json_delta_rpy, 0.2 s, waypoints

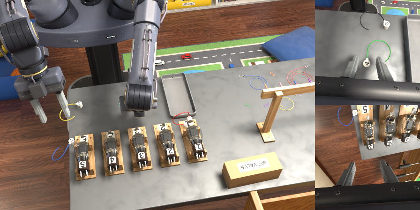R 689 -123 1024, 34 16 -93, 1 98 18, 53. L 539 105 839, -57 1 -82, 3 100 -1, 38. Camera 1323 52 1768, -64 10 -77, 17 99 -1

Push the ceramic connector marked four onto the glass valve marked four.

{"right": {"position": {"x": -0.1, "y": 0.0, "z": 0.1}}, "left": {"position": {"x": -0.5, "y": 0.0, "z": -14.4}, "rotation": {"roll": 0.0, "pitch": -0.1, "yaw": 0.0}}}
